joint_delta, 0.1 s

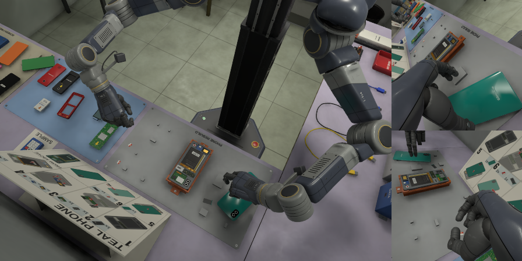R joints 67 61 -76 88 96 -78 -23, 458 -219 117, -28 29 -91, 71 70 0, 4, tips 17 33 106, 18 61 108, 6 43 74, -10 41 66, -21 39 59. L joints 53 65 -84 74 102 -83 -84, 469 205 56, 0 -1 -100, 20 98 -1, 90, tips 15 5 124, 24 -99 125, 6 -99 125, -10 -40 66, -21 -39 60. Torso joints 610. Base. Camera 774 166 880, -44 -21 -87, -50 86 5

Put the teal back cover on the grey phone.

R500500500500500500500501t500500500i500500500m500500500r500500500l500500500 L487506501473505465443499t500500500m500500500r500500500l501500500 B500500500
